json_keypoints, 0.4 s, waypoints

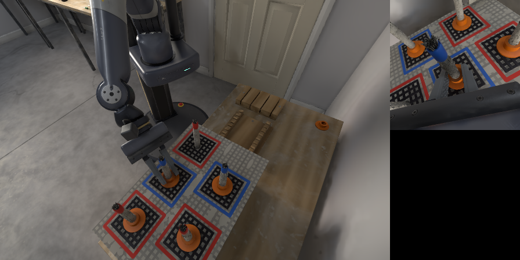R 638 -211 188, 74 11 -67, 14 -99 0, 26. Base. Camera 849 -227 609, -56 27 -79, 50 86 -6
{"arm": {"points": [549.2, -224.1, 268.1, 634.3, -188.4, 188.1, 640.9, -234.3, 187.9]}, "base": [0.0, 0.0, 0.000]}

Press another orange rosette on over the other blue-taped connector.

{"arm": {"points": [549.2, -224.5, 268.8, 632.3, -179.5, 188.1, 641.6, -243.2, 187.8]}, "base": [-0.2, 0.0, 0.000]}
